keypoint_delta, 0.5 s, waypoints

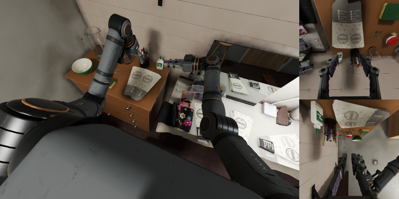R 105 481 497, -86 34 38, -40 0 -92, 14. L -78 456 506, 13 94 31, -92 0 40, 64. Camera 700, 0 88 47, 100 0 0

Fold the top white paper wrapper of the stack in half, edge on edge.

R500635499 L500635500
